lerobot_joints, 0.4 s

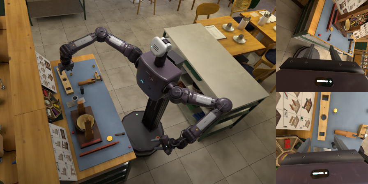R joints 123 60 -133 72 -81 5 7, 513 -549 249, 4 -24 -97, -100 -1 -4, 80. L joints 66 126 -92 131 -32 31 -69, 311 349 210, 42 -58 -70, 0 -77 64, 52. Torso joints 739. Base. Camera 867 584 1490, -46 -41 -79, -77 62 13
{"right_j1.pos": 122.8, "right_j2.pos": 60.4, "right_j3.pos": -132.9, "right_j4.pos": 72.1, "right_j5.pos": -80.9, "right_j6.pos": 4.8, "right_j7.pos": 7.1, "right_grip.pos": 73, "left_j1.pos": 66.3, "left_j2.pos": 125.9, "left_j3.pos": -92.3, "left_j4.pos": 130.6, "left_j5.pos": -32.3, "left_j6.pos": 30.9, "left_j7.pos": -69.0, "left_grip.pos": 47, "t1.pos": 739.0, "forward.pos": 0.0, "left.pos": 0.0, "turn_left.pos": 0.0}

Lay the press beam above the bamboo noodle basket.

{"right_j1.pos": 105.4, "right_j2.pos": 53.5, "right_j3.pos": -133.9, "right_j4.pos": 52.8, "right_j5.pos": -72.6, "right_j6.pos": 6.5, "right_j7.pos": 9.1, "right_grip.pos": 73, "left_j1.pos": 66.3, "left_j2.pos": 126.1, "left_j3.pos": -92.2, "left_j4.pos": 130.7, "left_j5.pos": -32.3, "left_j6.pos": 31.0, "left_j7.pos": -69.1, "left_grip.pos": 47, "t1.pos": 738.3, "forward.pos": 0.0, "left.pos": 0.0, "turn_left.pos": 0.0}
